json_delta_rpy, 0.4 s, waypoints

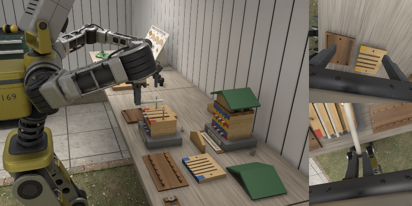R 369 -80 212, 1 -1 -100, -7 -100 1, 10. L 509 270 131, 0 0 -100, 100 2 0, 110. Base. Camera 85 -1072 666, 31 86 -41, 94 -33 1

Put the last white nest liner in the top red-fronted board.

{"right": {"position": {"x": 3.2, "y": 38.0, "z": -62.6}, "rotation": {"roll": 0.6, "pitch": 0.2, "yaw": 2.1}}, "left": {"position": {"x": -0.1, "y": 0.4, "z": 0.1}, "rotation": {"roll": 0.0, "pitch": 0.0, "yaw": 0.4}}, "base": {"forward": 0.6, "left": -0.1, "turn_left": 0.0}}
